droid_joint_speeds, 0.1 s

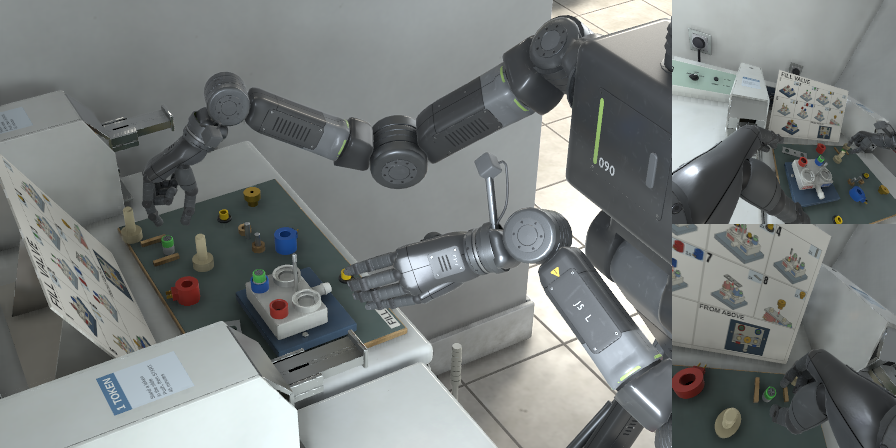R joints 43 29 9 71 22 -80 10, 598 -475 74, 9 19 -98, 91 -42 0, 16, tips 15 25 125, 15 68 125, 7 44 74, -10 40 66, -21 39 60. L joints 57 32 -56 127 36 -67 106, 429 -44 215, 7 -82 -57, -100 -8 0, 96, tips 15 12 123, 21 -106 124, 4 -106 125, -13 -107 122, -28 -104 102. Torso joints 375. Base. Camera 1008 991 1141, -35 -73 -59, -89 46 -3

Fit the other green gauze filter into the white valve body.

[0.05, -0.05, -0.05, -0.18, -0.04, 0.16, -0.01, 0.84, 0.000, 0.000, 0.000, 0.000, 0.000, 0.000, 0.000, 0.000, 0.000, 0.000, 0.000, 0.000, 0.000, 0.000, 0.000, 0.00, 0.00, 0.00, 0.00, 0.00, 0.00, 0.00, 0.00, 0.000, 0.000, 0.000, 0.000, 0.000, 0.000, 0.000, 0.000, 0.000, 0.000, 0.000, 0.000, 0.000, 0.000, 0.000, 0.000, 0.000, 0.000, 0.00]
